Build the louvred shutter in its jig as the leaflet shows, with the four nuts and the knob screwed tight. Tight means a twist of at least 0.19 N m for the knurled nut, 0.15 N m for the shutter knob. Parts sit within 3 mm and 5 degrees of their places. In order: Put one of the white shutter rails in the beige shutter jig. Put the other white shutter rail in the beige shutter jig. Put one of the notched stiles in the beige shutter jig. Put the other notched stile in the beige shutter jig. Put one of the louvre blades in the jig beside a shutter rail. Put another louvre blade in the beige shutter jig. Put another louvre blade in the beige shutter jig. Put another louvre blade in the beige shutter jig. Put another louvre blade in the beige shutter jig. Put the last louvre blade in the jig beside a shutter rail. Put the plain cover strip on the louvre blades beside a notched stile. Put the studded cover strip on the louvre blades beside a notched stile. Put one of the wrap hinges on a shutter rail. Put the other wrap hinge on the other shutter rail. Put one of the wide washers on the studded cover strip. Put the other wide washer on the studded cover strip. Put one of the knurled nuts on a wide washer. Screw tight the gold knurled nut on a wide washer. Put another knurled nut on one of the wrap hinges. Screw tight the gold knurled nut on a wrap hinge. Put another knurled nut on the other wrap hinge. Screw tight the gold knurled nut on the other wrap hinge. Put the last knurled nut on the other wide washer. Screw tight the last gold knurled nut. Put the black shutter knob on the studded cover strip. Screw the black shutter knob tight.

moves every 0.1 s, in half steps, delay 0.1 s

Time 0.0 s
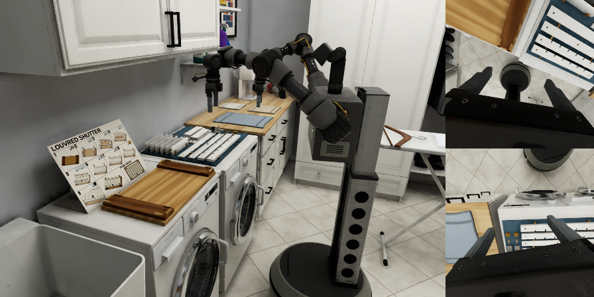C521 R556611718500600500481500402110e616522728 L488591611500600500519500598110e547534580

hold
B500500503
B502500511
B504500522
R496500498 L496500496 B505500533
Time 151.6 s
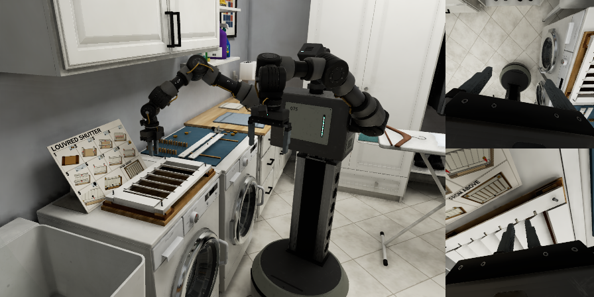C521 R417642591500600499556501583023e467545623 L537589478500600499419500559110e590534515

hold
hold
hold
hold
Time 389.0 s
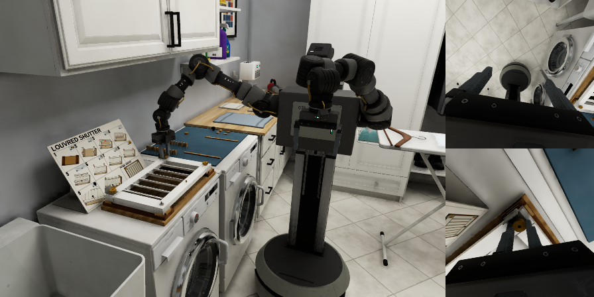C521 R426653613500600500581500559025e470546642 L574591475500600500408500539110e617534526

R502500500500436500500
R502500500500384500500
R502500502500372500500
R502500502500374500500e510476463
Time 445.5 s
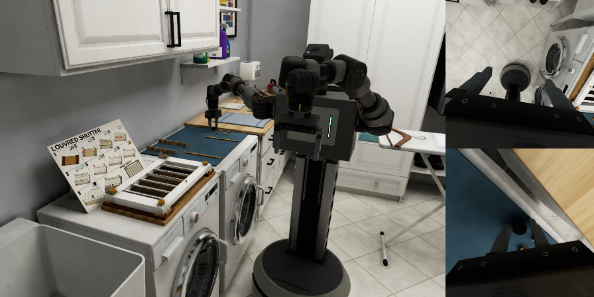C521 R483666768500600500583500556041e513576708 L557591466500600500412500547110e604534512

hold
hold
hold
hold
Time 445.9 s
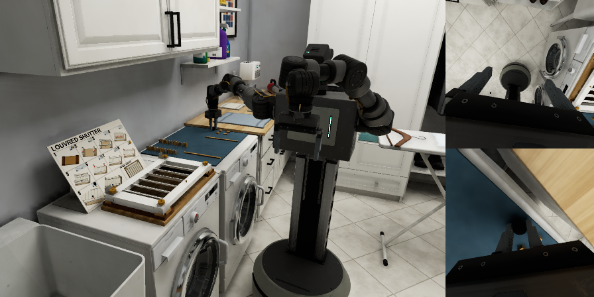C521 R483666768500600500583500556027e513576708 L557591466500600500412500547110e604534512

hold
R502500500500500500491
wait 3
R500478500
R500452500
R500428500
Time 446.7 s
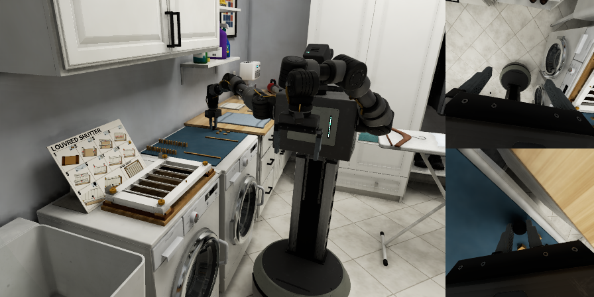C521 R483663768500600500583500556027e513575708 L557591466500600500412500547110e604534512

R497416492500496500500
R481418472500478500500
R462426447498458500500
R443450421498446500500
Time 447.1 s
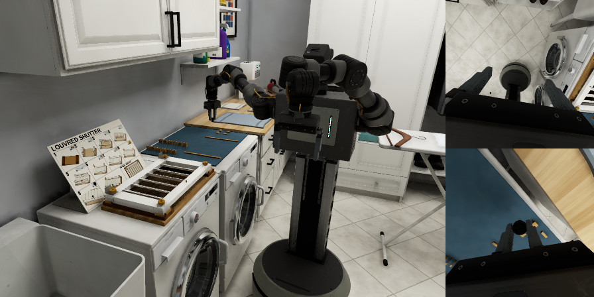C521 R480647765500600501577500564027e513563705 L557591466500600500412500547110e604534512

R431470401498440500500
R426488391500440500500
R428494387500440500500
R435500384498438502500
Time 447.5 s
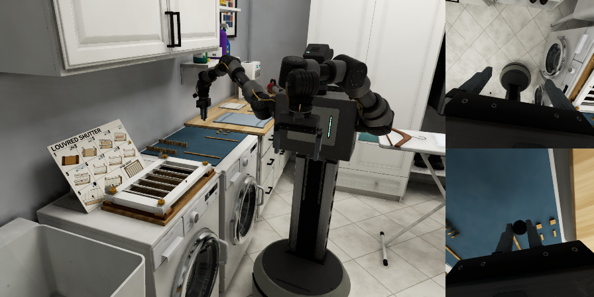C521 R466642745500600501545499590027e509548696 L557591466500600500412500547110e604534512

R441500384498436502500
R447500379498432500500
R456500376500432500500
R464500373498432500500
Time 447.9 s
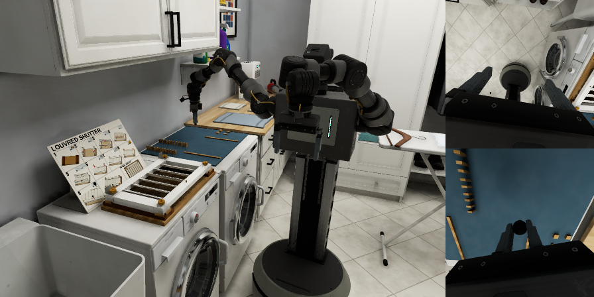C521 R454642721500600501500499600027e503539686 L557591466500600500412500547110e604534512

R472498372498432500500e484464450
R483498371498430500500
R491498370500430502500
R497500369498432502500
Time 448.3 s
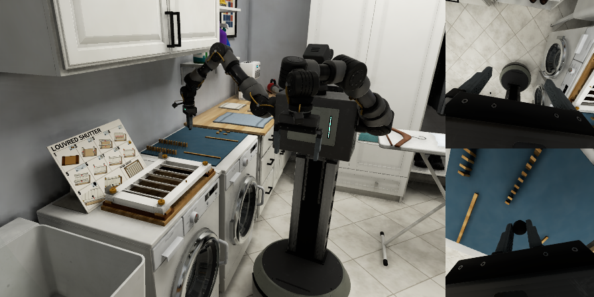C521 R449642695500600501452500588027e498531675 L557591466500600500412500547110e604534513

R501500367498432500500
R505498368498432500500
R507498368500430500500
R507498370500432500500
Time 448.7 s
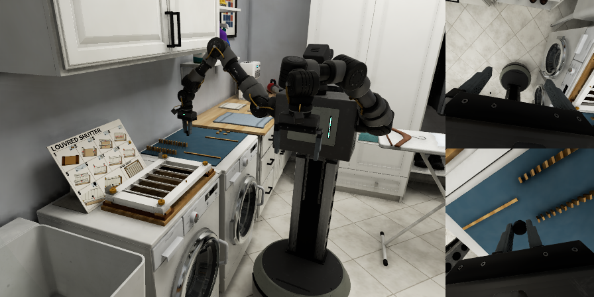C521 R449641668500600500417500555027e495525663 L557591466500600500412500547110e604534513

R507500368498432500500
R509500368498432498500e483494458
R509500368498432498500e481510488
R509500368500430500500e475528511
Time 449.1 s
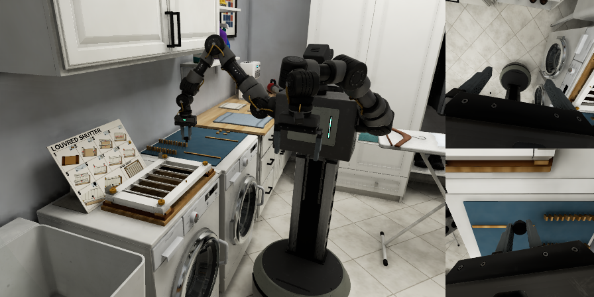C521 R451641641500600500400500509027e491521651 L557591466500600500412500547110e604534513

R509500370500430502500e466532500
R509498372500432500500e458532479
R507498368498432500500e455524451
R507500366498432500500e462514425
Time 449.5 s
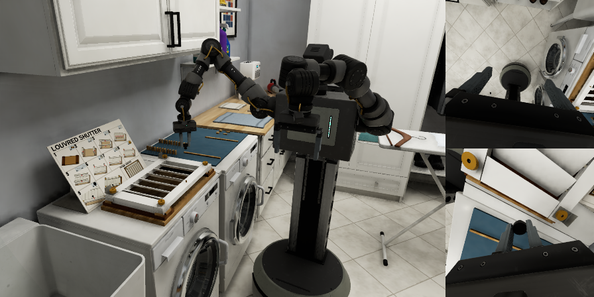C521 R452641614500600501408500461027e484527649 L557590466500600500412500547110e604534513

R509500366498432500500e463516417
R511498366500432500500e468518412
R509498370498432500500e470520412
R509500370498434500500e472526412
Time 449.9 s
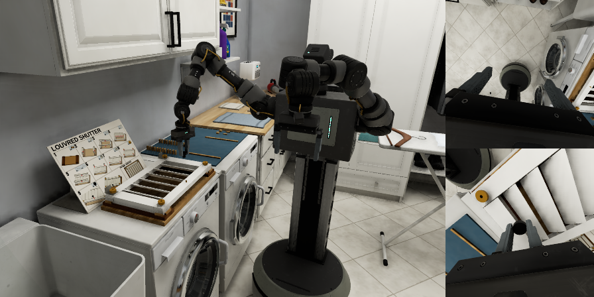C521 R454641587500600501437501422027e477530633 L557591466500600500412500547110e604534513

R509500368498436500500e476532411
R508502374498444500500e484530410
R507504386498450500500e490530412
R507510406498452500500e497522423
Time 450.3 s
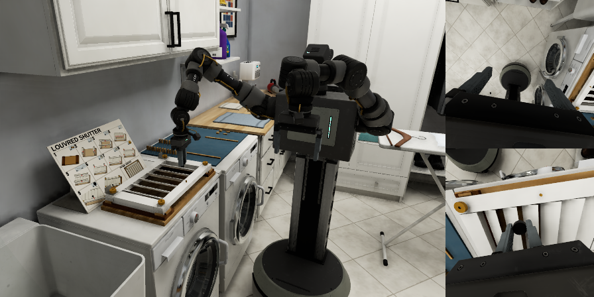C521 R455642561500600500475500403027e472536614 L557591466500600500412500547110e604534513

R506514426498456502500e504516432
R503518452498468502500e503512452
R501520474500482500500
R501514490500492500500
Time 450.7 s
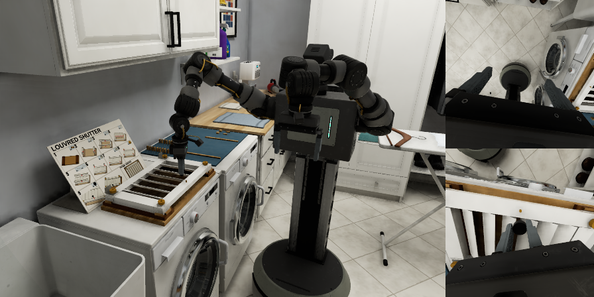C521 R456645548500600500502500400027e472540600 L557591466500600500412500547110e604534513

R500506496
hold
hold
hold
hold
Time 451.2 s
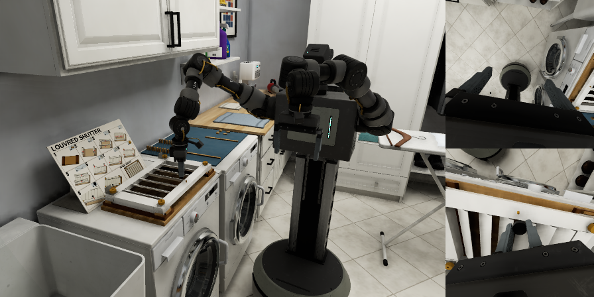C521 R456647547500600500504500400027e472541597 L557591466500600500412500547110e604534513

R512502501
R524506503e493508505
R526510501e489514507
R518514500e487518505
R508514501
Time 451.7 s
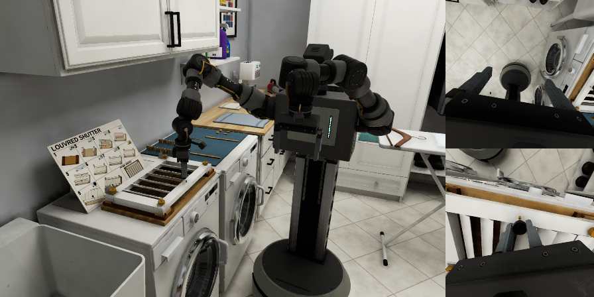C521 R460648547500600500504500400027e471542598 L557591466500600500412500547110e604534513

R502514500
R500510500
R500508500
R500508500
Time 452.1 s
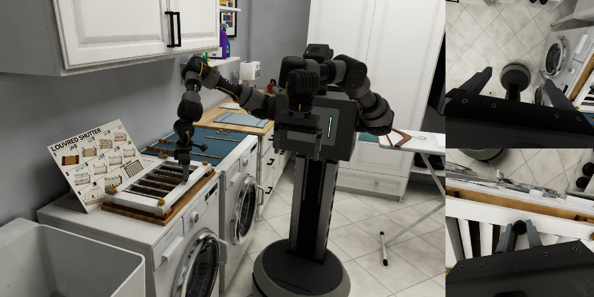C521 R461650547500600500504500400027e470544598 L557591466500600500412500547110e604534513

R500508500
hold
hold
R498504502500548500500
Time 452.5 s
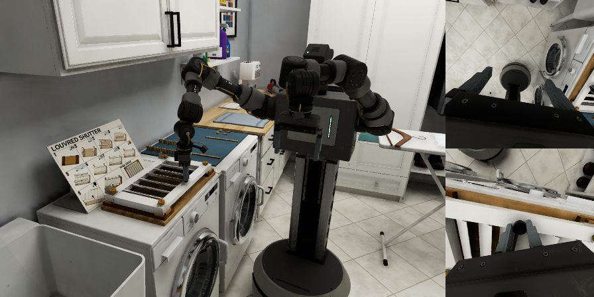C521 R461651547500600500504500400027e470545597 L557591466500600500412500547110e604534513

R498504502500598500500
R498504502500624500500
R498504502500624500500
R500504502500624500500e484524514
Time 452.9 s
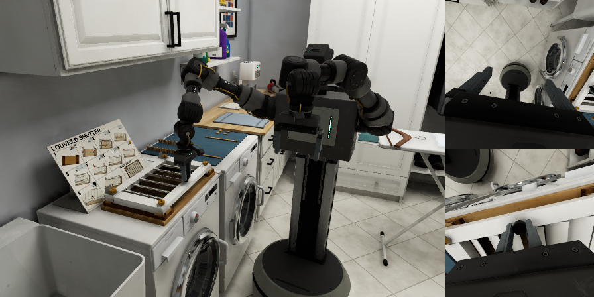C521 R461651546500600500452500412027e468547598 L557591466500600500412500547110e604534513

R500504502500626500500
R500504502500624500500
R500502502500626500500
R500502502498626500500
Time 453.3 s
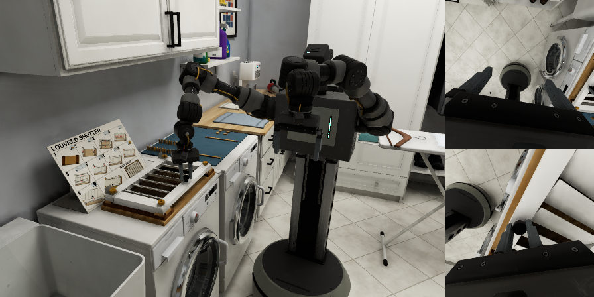C521 R461651546500600500402500479027e466550600 L557591466500600500412500547110e604534513

R500502502498626500500e486524513
R500502502500624500500
R500502502500626498500
R500502502500624498500
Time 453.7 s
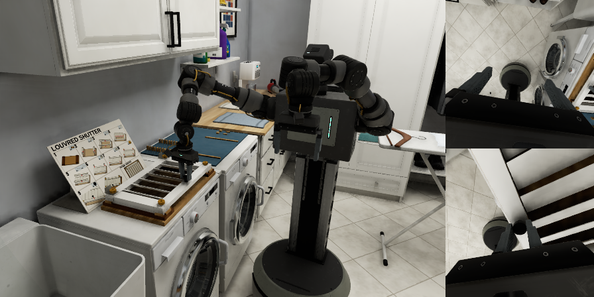C521 R461651546500600500421500562027e464554602 L557591466500600500412500547110e604534513

R502502502500624500500e489520509
R502502502500626500500
R502502502498626498500e496508504
R502502502498624498500
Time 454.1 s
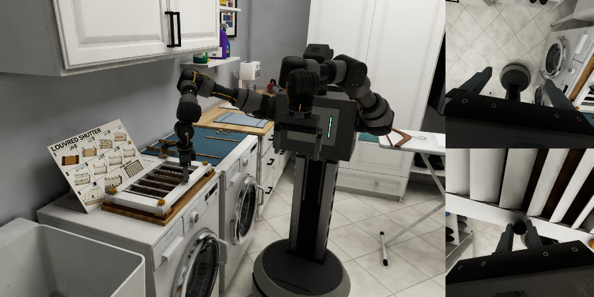C521 R461652547499600500498500600027e462557603 L557591466500600500412500547110e604534513

R502502502500624500500
R500502500500624500500e498506502
R500502500498624500500e502496500
R500502500498624500500
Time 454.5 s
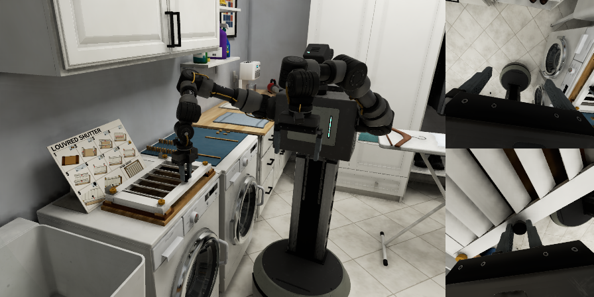C521 R461652547500600500575500566027e462558603 L557591466500600500412500547110e604534512

R500502500500624500500e500498502
R500502500500622500500
R500502500498622500500
R500502500498626500500
